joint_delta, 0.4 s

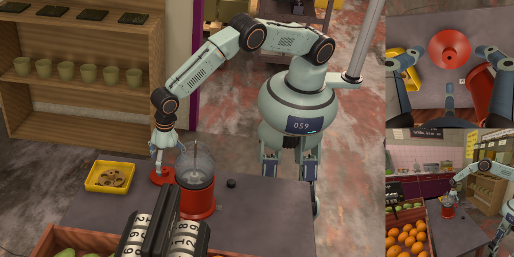R joints 58 61 64 7 52 -108, 319 -554 831, -1 0 -100, 69 72 -1, 99, tips 0 -57 147, 50 29 147, -50 29 147. Torso joints 292. Camera 1507 -501 1786, -83 3 -56, 1 100 3

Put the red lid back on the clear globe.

R499523491501486499473t500515500i486492500m514492500
